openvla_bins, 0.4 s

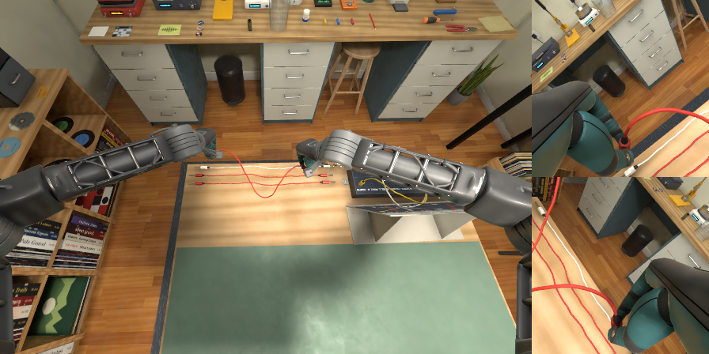R 126 -33 697, 8 51 86, -44 -75 49, 2, tips 15 35 124, 16 59 126, 7 45 63, -10 43 55. L -179 -79 722, -4 46 89, -8 88 -46, 2, tips 16 -35 124, 16 -59 126, 7 -45 63, -10 -43 56. Base. Head 0 65. Camera 838, 0 -42 -91

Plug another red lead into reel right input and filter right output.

104 112 94 107 74 134 0 128 126 130 128 131 129 128 128 128 128 128 128 147 99 101 125 179 110 0 128 128 128 128 128 128 128 128 128 128 128 128 128 128 128 128 128
